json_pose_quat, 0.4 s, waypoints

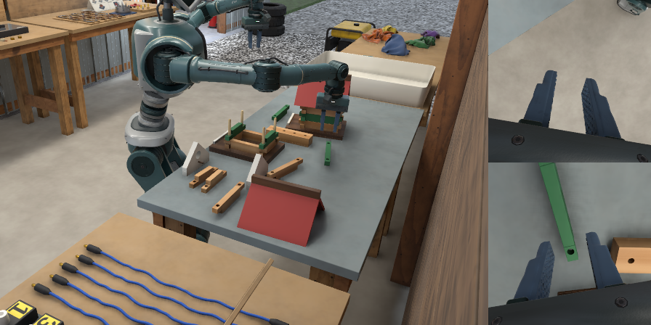R 601 -158 115, -1 0 -100, -97 25 1, 35. L 364 371 282, 0 2 -100, -95 -30 -1, 28. Base. Camera 200 -1610 736, 6 88 -47, 100 -5 4
{"right": {"position": [0.601, -0.158, 0.115], "rotation": [0.007, 0.611, -0.791, -0.003], "gripper": 0.035}, "left": {"position": [0.364, 0.371, 0.282], "rotation": [0.007, -0.807, 0.591, 0.005], "gripper": 0.028}, "base": [0.000, 0.000, 0.000]}

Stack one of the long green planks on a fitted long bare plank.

{"right": {"position": [0.613, -0.161, 0.060], "rotation": [0.003, 0.615, -0.788, 0.003]}, "left": {"position": [0.364, 0.370, 0.282]}}
